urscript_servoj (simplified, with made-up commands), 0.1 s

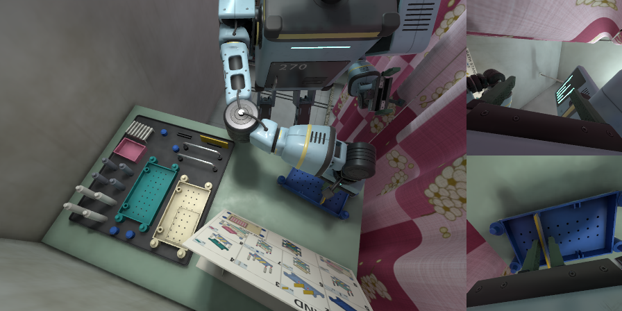R joints 104 1 -87 75 -101 91 -74, 503 55 41, 1 -1 -100, -54 -84 0, 18. L joints -24 4 3 143 -11 52 104, 252 223 224, 55 -24 80, -81 9 58, 110. Torso joints 431. Base. Camera 741 -231 741, -46 -4 -89, -2 100 -3
right: servoj([1.8194, 0.0210, -1.5107, 1.3081, -1.7571, 1.5879, -1.2956])
right: rq_move(214)
left: servoj([-0.4202, 0.0762, 0.0509, 2.4916, -0.1957, 0.9023, 1.8141])
left: rq_move(0)
set_torso([0.431])
set_base([0.000, 0.000, 0.0000])

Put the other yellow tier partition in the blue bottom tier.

right: servoj([1.8457, 0.0294, -1.4927, 1.3267, -1.7354, 1.6144, -1.2879])
